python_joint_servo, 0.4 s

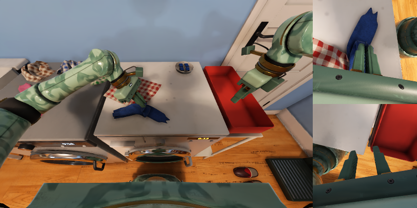R joints 113 69 -93 123 137 -115 64, 412 -305 997, 1 1 -100, 48 -88 -1, 32. L joints 71 36 -62 110 122 -98 -13, 434 58 925, -16 -51 -84, -95 32 -2, 5. Torso joints 270. Base. Head 0 54. Camera 167 0 1295, 58 0 -81, 0 -100 0
right.servo_j([1.967, 1.209, -1.621, 2.152, 2.386, -2.014, 1.111])
right.gripper.move(0.032)
left.servo_j([1.245, 0.637, -1.088, 1.916, 2.131, -1.705, -0.227])
left.gripper.move(0.005)
torso.move(0.270)
base.move(0.000, 0.000, 0.000)
head.move(0.000, 0.948)

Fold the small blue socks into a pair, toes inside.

left.servo_j([1.040, 0.726, -0.936, 1.817, 2.245, -1.577, -0.536])
left.gripper.move(0.004)
